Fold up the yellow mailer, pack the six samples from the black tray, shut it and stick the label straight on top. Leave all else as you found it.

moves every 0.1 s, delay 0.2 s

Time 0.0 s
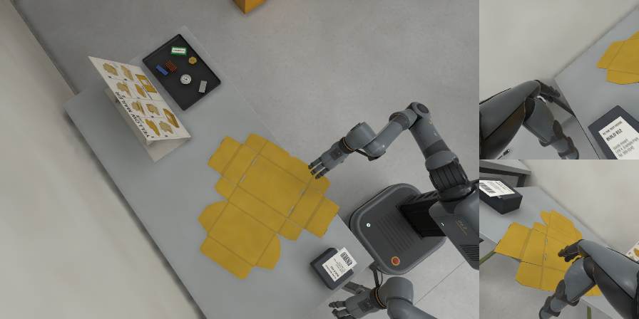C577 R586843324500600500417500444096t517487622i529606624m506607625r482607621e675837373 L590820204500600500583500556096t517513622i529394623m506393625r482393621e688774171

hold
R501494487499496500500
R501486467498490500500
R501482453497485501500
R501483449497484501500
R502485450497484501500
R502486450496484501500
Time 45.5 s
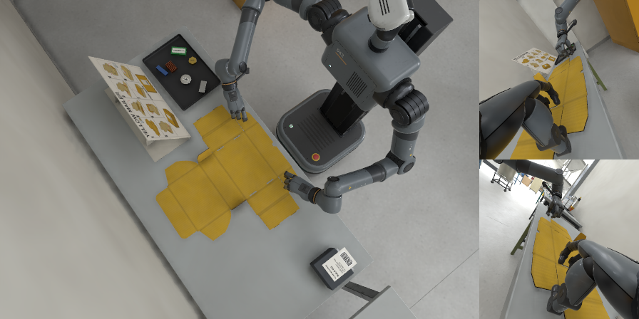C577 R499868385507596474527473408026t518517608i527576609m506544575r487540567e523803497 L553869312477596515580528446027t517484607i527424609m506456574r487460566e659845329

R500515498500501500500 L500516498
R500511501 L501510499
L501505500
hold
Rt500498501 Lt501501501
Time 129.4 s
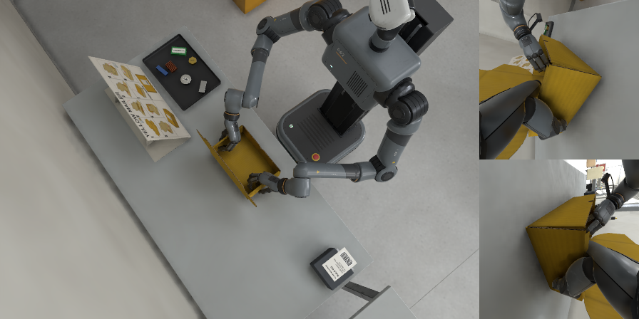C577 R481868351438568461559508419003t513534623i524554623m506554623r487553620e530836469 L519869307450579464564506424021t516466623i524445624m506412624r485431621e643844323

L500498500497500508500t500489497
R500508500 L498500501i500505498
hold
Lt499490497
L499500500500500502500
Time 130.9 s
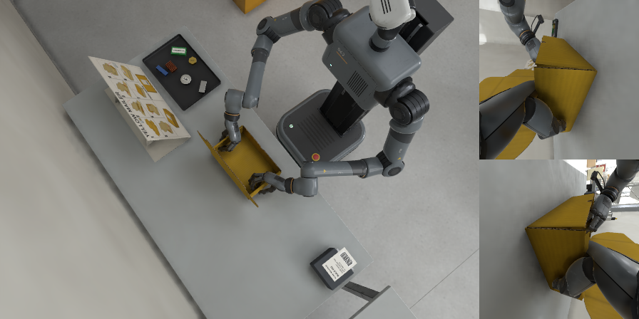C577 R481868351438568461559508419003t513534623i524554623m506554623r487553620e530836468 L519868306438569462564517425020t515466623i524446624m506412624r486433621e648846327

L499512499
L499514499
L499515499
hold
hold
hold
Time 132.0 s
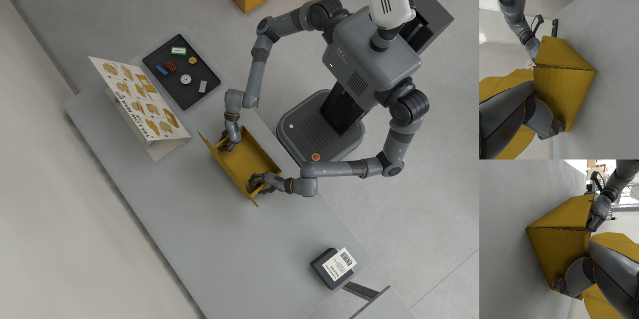C577 R481868351438568461559508419003t514534623i524554623m506554623r487554620e530836468 L519869306439569461565516426016t514465622i524446624m506417624r486433621e647846327

L498515501490502495500r500501500
L497515502489501494500
L497515501490501494500
L498515501493500496500
L498515500
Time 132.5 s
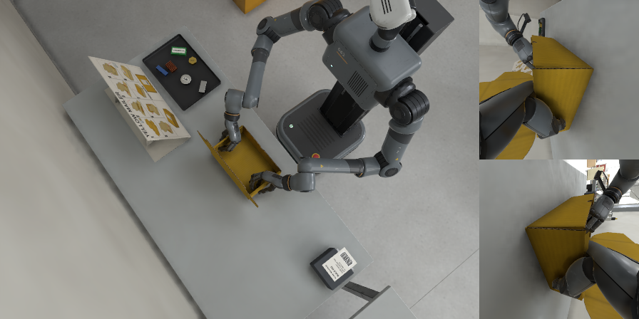C577 R481868351438568461559508419003t514534623i524554623m506554623r487554620e530836468 L519869306446569452564497424014t514464622i524445625m506422623r486434621e644846326

hold
hold
Rt503520493i499491496m500496498r500498499 L498510500
Rt500501500i500499500m500499500r500499500 L499506500
R500506500497498499500t500499500i500501500m500501500r500501500 L499505501499501499500
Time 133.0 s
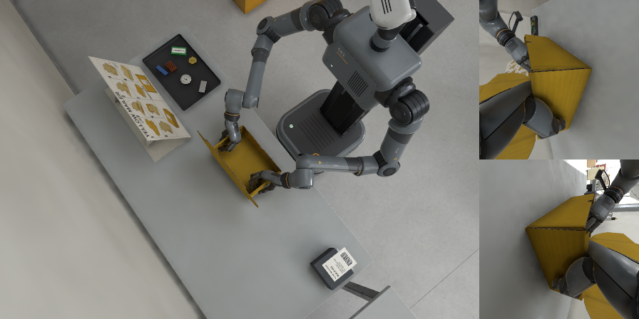C577 R481868351438568461559508419004t514534623i524554623m506554623r487554620e530836469 L519869306447568449565494424014t514464623i524445625m506422623r486434621e644846327

R499504501496499498500t500499500i500502500m500502500r500502500
R499502501495499498500i500503500m500503500r500503500
R499500502495499498500t500500499i500503500m500503500r500503500
R498499502496499497500t502497499i501507500m500507500r499508500 L499506500
R499498501496499497500t503498499i501508500m500508501r499508501
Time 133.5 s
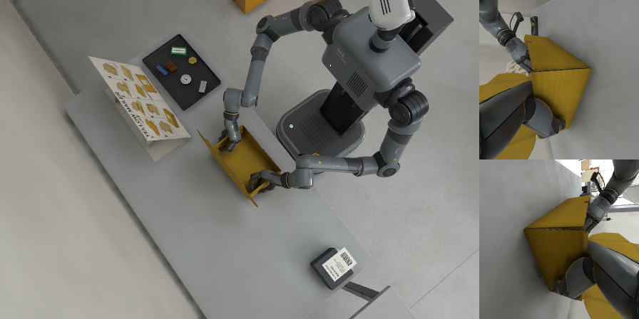C577 R482867351441569457560501420013t513529624i525558624m506558623r487556620e530835470 L519869306447568449564494424014t515464623i524444625m506422623r486434621e644846326

Rt504499500i501507501
Rt502501500i500505501m500502501
R499501500t501507499i500499500m500499500r500497500
Rt501515496i499492498m500496499
R499502500t502519495i499488497m500495498
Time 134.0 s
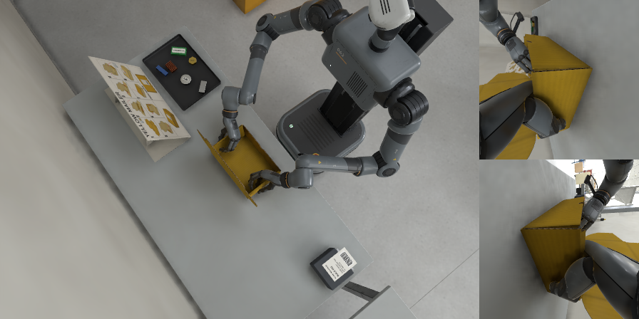C577 R482866351443569455560497420022t517529623i525569625m506565624r486563621e530834472 L518869307447568449564494424014t515464623i524444625m506422623r486434621e644846326

R499504499501500501500t502516495m500495498
R500507499502500502500t502516495m500497499r500499500
R501509499502500503500t501513496i500498499m500499500
R500512499502500503500t501510497i500499500
R500514499502499503500t501506499i500502501m500501501
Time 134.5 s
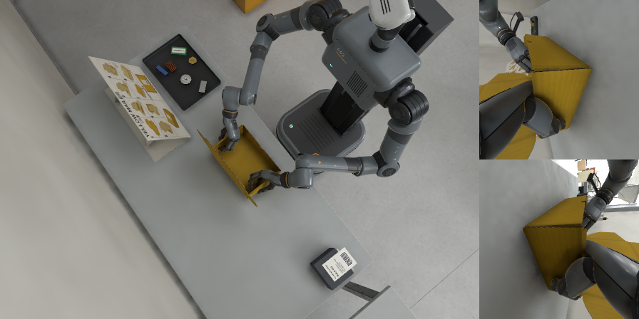C577 R481867352441568457559501419010t517534622i525560623m506560623r486560621e530835471 L518869307447568449564494424014t515464623i524444625m506422623r486434621e644846326

R500516499502499503500t501503500m500502501
R500516499t501501500i500503501m500502501
Rt501501500m500502501
Rt501501500i500502501
Rt501501500
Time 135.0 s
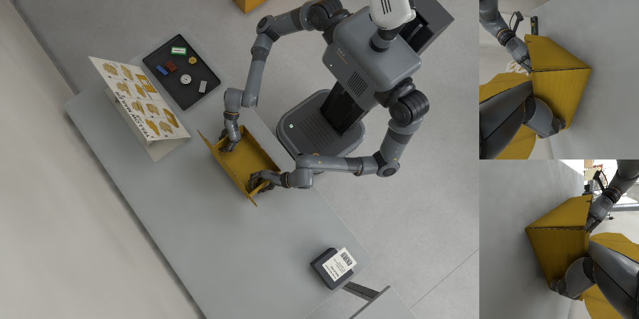C577 R481868352439569460559506419015t516531623i525564624m506562624r486560621e530835470 L519869307447568449564494424014t515463622i524444625m506422623r486434621e644846326

Rt501503499
Rt502515495i499493497m500497498 Li498526487
Rt504528489i499485494m500493497
Rt506536483i498481492m500491496
hold
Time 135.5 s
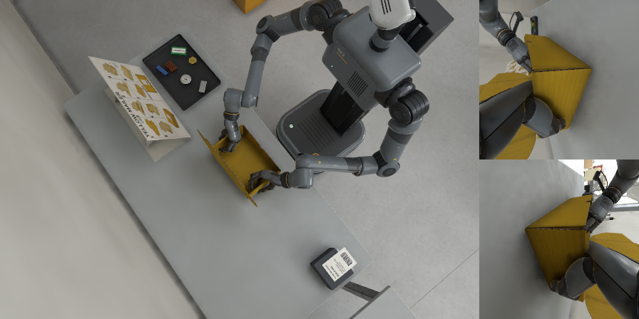C577 R481868352439569461559506419010t516533623i525559623m506560623r486560621e530835469 L519869307447568449564494424014t515463623i524444625m506422623r486434621e644846326

Rt506535483i499489496m500495499r500498500
hold
hold
hold
hold
hold
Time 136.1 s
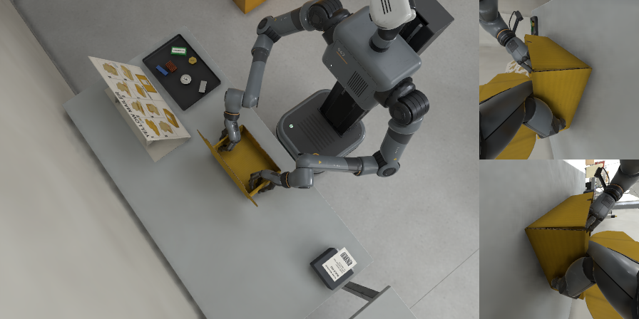C577 R481868352438569463557507418004t516535623i524555622m506556622r486558621e530836469 L519869307447568449564493424014t515463623i524444625m506422623r486434621e644846327

R499513499
R499514499498497502500
R499515499
R499515499498496502500
hold
Rm500496498
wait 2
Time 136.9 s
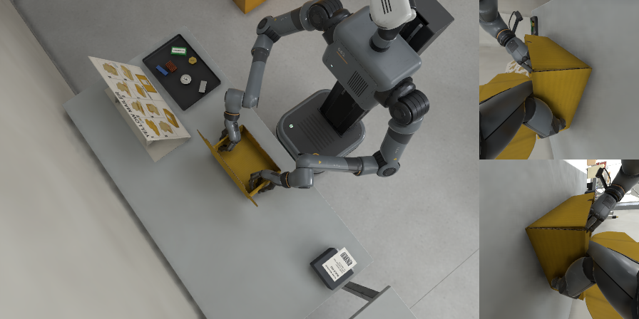C577 R481868352438569463558508419004t516535623i524555622m506555622r486558621e530836469 L519869307447568449565493424014t515463623i524444625m506422623r486434621e644846327

R499516500496497501500
R499517500495497500500
R499518499495497500500 Lt506467483
R499518499494496500500e506504505
R499519500495496500500
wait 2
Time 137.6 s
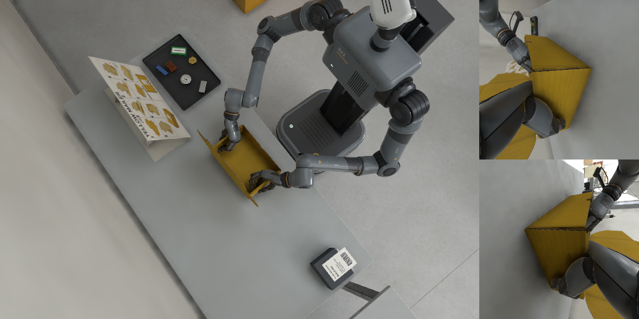C577 R481868352439569461557504418004t516535623i524554622m506555622r486558621e531837469 L519869307447568449565493424014t515463623i524444625m506422623r486434621e644846327

R499515499t504526489i499492497m500497499 Lt504474488i498520491
R500511499t501509497i500497499m500499499 Lt501491497i499507498
R500508499t500499500i500501500m500501500r500501500 Lt500501500i500499500m500499500r500499500
R500505500t500499500r500502500 Lt500501500m500498500r500498500
R500503500496496501500t500500499i500502500m500502500r500503500 L498504498500501500500t500501500i500498500m500497500r500497500
R499502501496497500500t500500499i500502500m500503500r500503500 L499501499502501501500t500501500i500498500m500497500r500497500e500500502
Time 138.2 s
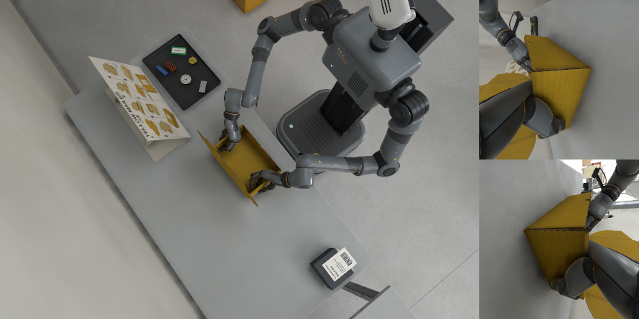C577 R481868352440570461558504419008t515532623i524555622m506556622r486559621e531836470 L519869307447568449564493424017t514466623i524443626m506422623r486433621e644846327

R499502501496498500500t500496500i501507501m500507501r499507500 L499500499503500502500t501506500i501493500m500494501r500495500
R499501501496499500500t501490500i501516502m500512502r499510500 L499499499503500502500t502513500i501486499m500494501r500495500
R499500502497499499500t502490500i502518502m500511502r499509500 L500497499502501502500t502511500m500496501r500498500
R499500502t501494500i501516501m500507501 L500496499502501502500t501506500m500500501
R499500501498499499500t501499500i501510500m500503501 L499497500503501502500i500498500m500502500
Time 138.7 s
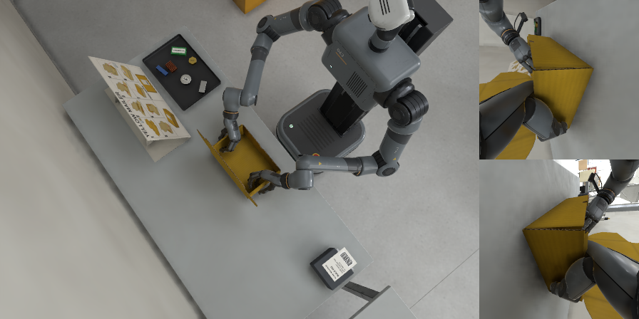C577 R481867351442569457559500419028t516523623i526569624m506567623r485569621e531835471 L518868307445569452564498423036t516475623i525432625m506415624r485427621e644846327

R499499501t500501500i500502500m500502500r500501500 L499497500503500502500m500504500
Ri499494500m500501500 L499497500502500501500m500504500
R500500500499500500500i499491500m500501500 Lm500504500
Rt500504500i500498500m500499500r500499500 L500500500m500504500
Rt501517497i500495499m500496499 Lm500504500
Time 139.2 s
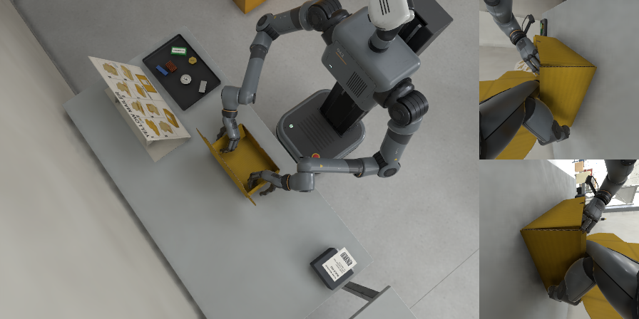C577 R481867352443569455560497420038t517521623i526578625m506572624r485572621e530835472 L518867307443569456563503423039t516479623i526428625m506418625r485427621e644846326

Rt501517496i500495499m500495499 Lm500505500
Rt501509498i500496499m500498499 Lm500505500
R501499500i500496500m500496500r500496500 L501501500m500505500
Rt500501501i500498500 L502500500
R501499500t500500501m500497500r500496500
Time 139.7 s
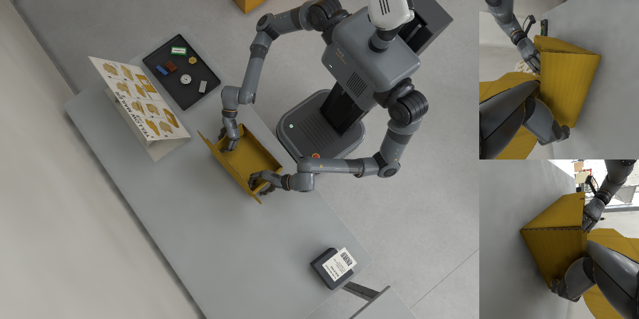C577 R481867352443569455560497420022t517532621i526572624m506569624r485571621e531835472 L518867307443569456563503423036t516479623i526428625m506426624r485427621e644846326

Rt499500501r500497500
Rt499500501i500500501m500498500r500497500
Rt500499500i500501501
R500501500500499500500t501507498i500497500m500496499
R500501501501498501500t502518494i499490498m500493498
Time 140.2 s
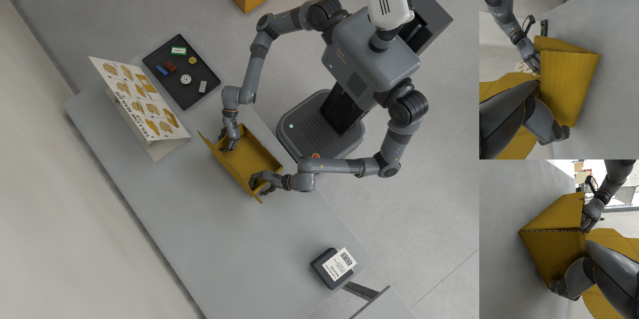C577 R481867352443569455560497420023t517530623i526571624m506567624r486565621e531835472 L518867307443569456563503423034t516479623i526428625m506428624r485427621e645846326

R500502501501498502500t503528488i499485495m500490496
R501502500501498502500t503524490i499487496m500490496
R501502500501497502500t503521491i499491497m500489496r500497500
R501502500501496502500t503522491i499491498
R501503500500497502500i499492498m500490497r500497500
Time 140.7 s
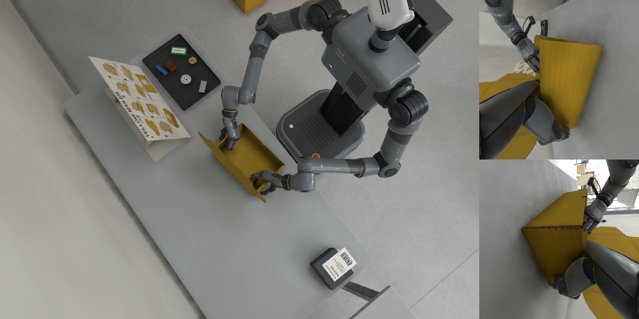C577 R481867352443568455562500422007t517538621i525561622m506562623r486564621e529834472 L518867307443569456563503423034t516479623i526428625m506428624r485428621e645846326

R501506500500498502500t502517494i500495499m500493498r500497500
R501508499t502510497i500499500m500495499r500498500 Lr500499500
R500511499t501506499i500503501m500497499
R500513500500499501500t501503499i500505501m500498499
R500515500t501501500m500499500r500499500
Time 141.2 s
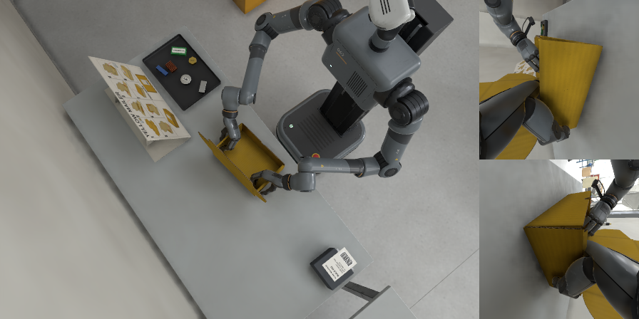C577 R481867352442568455564504423006t516537622i525560623m506560624r486561621e529833472 L519866307443569456563503423034t516479623i526428625m506428624r485428621e645845326

R499517500500499501500t501500500i500504501m500501501
R499517501t501500500
R498518501499499502500t501500500i500502500m500501500
Rt501500500i500502500
Rt501500500m500501500
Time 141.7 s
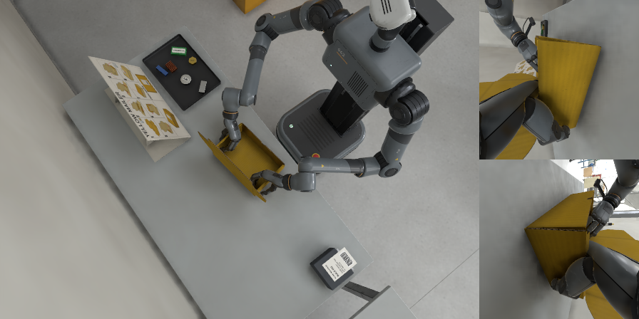C577 R482868352442569457564505423014t516533623i525566624m506560624r486560621e528833470 L519866307443569456563503423034t516479623i526428625m506428624r485427621e645846326

hold
Rt501497501i500496501m500503501r500504500
Rt500499500i500497500m500496500r500495500
Ri500495500
Ri499495500m500495500
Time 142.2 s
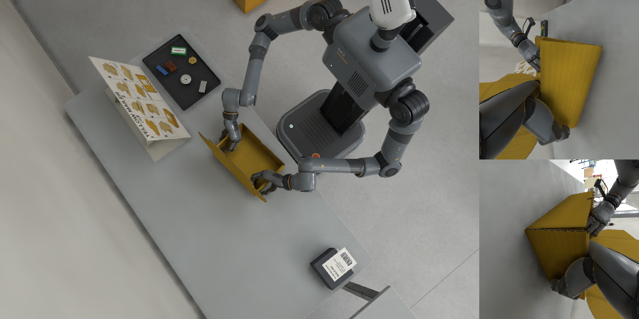C577 R482869352443570457564506424017t517531624i525566625m506562625r486561621e528833470 L519866307443569456563503423034t516479623i526428625m506428624r485427621e645846326

Rm500501500r500499499
Rt500499500i500495500m500501500
Ri499494500
Ri499494500
Rt501507499i500496498m500498499
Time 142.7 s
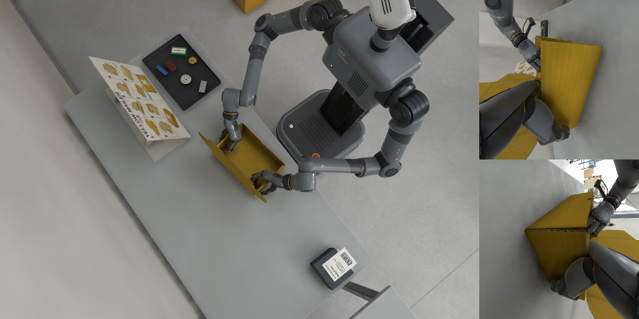C577 R482869352443570457565506424013t516530623i525559625m506559625r487557621e528833470 L519866307443569456563503423034t516479623i526428625m506428624r485427621e645846326

Rt502515496i499493496m500495498r500498499
Rt502520493i499489494m500494497
Ri499489496m500495498
hold
hold
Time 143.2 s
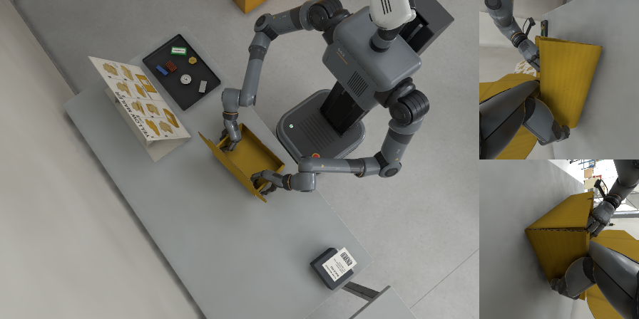C577 R482869352443570457564506424006t517534622i524557624m506557624r487557620e528833470 L519866307443569456563503423034t516479623i526428625m506428624r485427621e645846326

hold
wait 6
R498510501496497502500t503518493i499489495m500495498
R499506501494496501500t503519493
R499503501492497499500
R499500502490497497500r500499500
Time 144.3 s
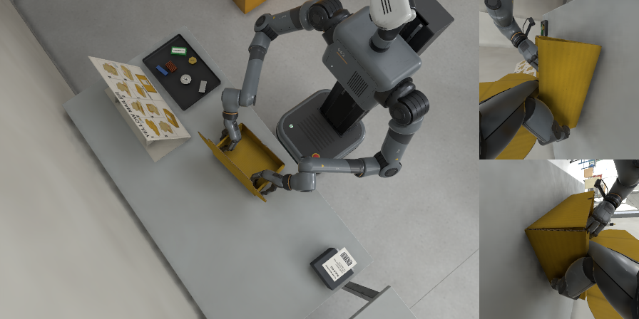C577 R482869352444570456565505425005t517534622i524555624m506556623r487556620e527832471 L519866307443569456563503423034t516479623i526428625m506428624r485427621e645846326

R498499502487497494500t502521492i499492497m500498499 L499502499
R498499502485497492500i499494498
R498503502488497494500r500498499 Lr500501501
R499507501t501523491i500496498
R499510501
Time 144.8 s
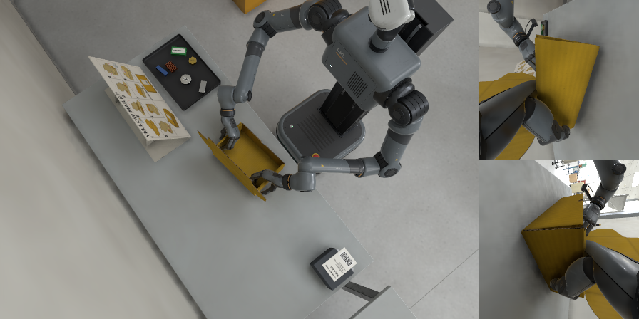C577 R482867352452569446565487425005t518532623i524552623m506555623r487557621e527831474 L519866307443569456563503423034t516479623i526428625m506428624r485427621e645846326

R499512501
R499514501
R500515502t502522492i499494498m500497499
R500516502
Rm500497498 Lr500500499
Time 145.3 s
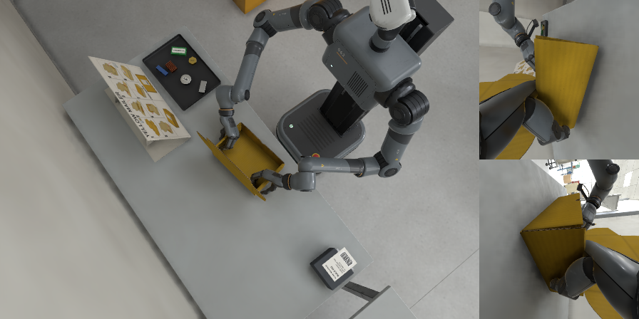C577 R482868351453570446565487426005t518532623i524553622m506555623r487557621e527831473 L519866307443570456563503423034t516479623i526428625m506428624r485428621e645846326

hold
Ri500494497
hold
R499516502r500498499
R499517502
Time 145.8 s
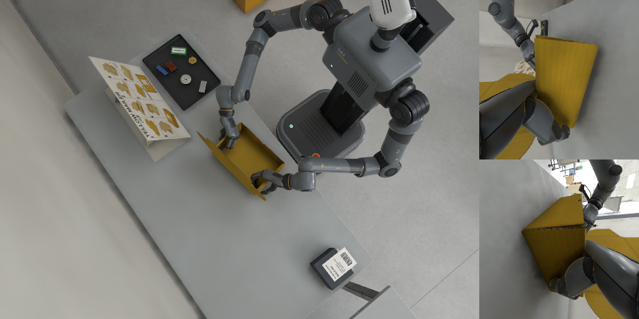C577 R482868351452569446566488426005t518532623i524552623m506555623r487557621e526831473 L519866307443569456564503423034t516479623i526428625m506428624r485428621e645846326

R498517503
R498518503493498498500
R498519503
hold
hold
hold
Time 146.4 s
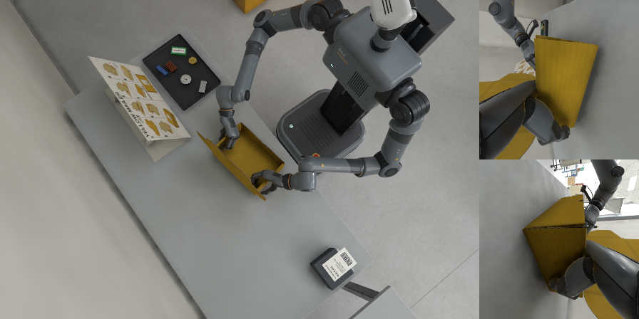C577 R482868351451568446568490427005t519532623i524553623m506555623r487556620e526830473 L519866307443569455564503423034t516479623i526428625m506428624r485428621e644846326

R498519503493499496500t502531486i499488495m500495498r500497499
R499519503495499498500t503535483i499485493m500493497 Lr500500501
R499519503498499500500t503538481i499483492m500491496r500496499
R500519502499499501500
R500519501499498503500
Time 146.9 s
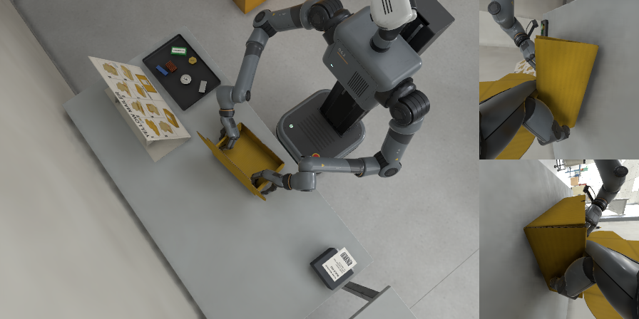C577 R482868352450569449567494426004t518534623i524553623m506555623r487556620e526830472 L519866307443569456564503423034t516479623i526428625m506428624r485428621e645846326

R500518501501496507500 Lr500499500
R500518501502497508500
hold
hold
hold
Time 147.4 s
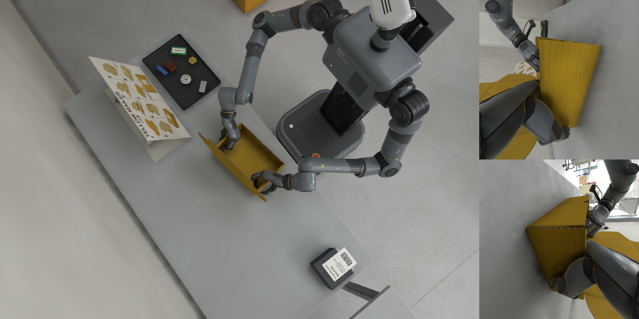C577 R482868351446569452568502427003t518534623i524553623m506554623r487555620e525830472 L519867307443569456563503423034t516479623i526428625m506428624r485428621e645846326

R500514502t502520493i499490496m500496498r500498499 Lr500499500
R501510501t500499500i500499500m500499500r500501500
R502507500i500501500m500501500
R502504500t500499500i500502500m500502500r500502500 Lr500499500
R501502500497500502500t500500499i500503500m500503500r500503500 L502501502500498500500
R501501501497500501500t500500499i500503500m500503500r500503500 L505501504500497500500r500499500
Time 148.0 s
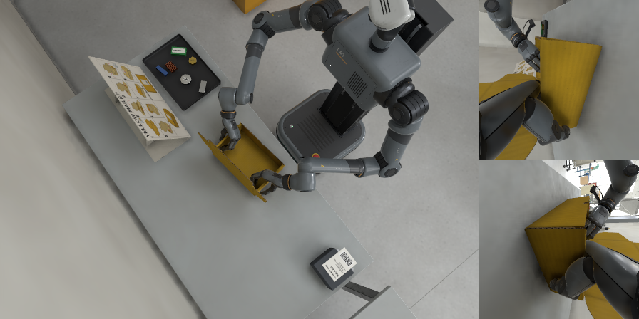C577 R482868351447570452569502427008t518530624i524554624m506555623r487556620e525830472 L518867307443569456563503423034t516479623i526428625m506428624r485428621e645846326

R501501501t500494500i501510501m500510501r499510501 L506501506500497500500
R500500501497500500500t499489500i501514501m500514501r499510500 L507501506500496500500
R500499501t499491500i501512501r499511500 L507500506500496500500r500501500
R499499502498500499500t499496500i501507500m500506501r499507500 L507501506500496499500
R499498501 L506501506500496500500
